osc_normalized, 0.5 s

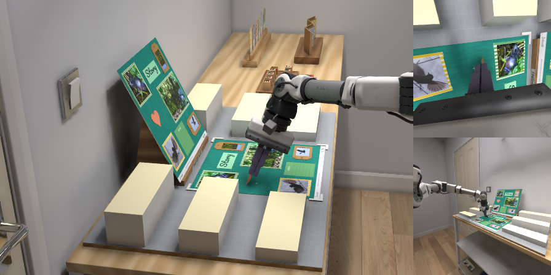R 831 -7 50, 39 15 -91, 92 -7 39, 1. Base. Camera 870 1350 746, 5 -91 -41, -100 -4 -3

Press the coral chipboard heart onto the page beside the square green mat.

[0.007, 0.000, -0.011, -0.017, 0.467, 0.089, 0.93, 0.000, 0.000, 0.000]
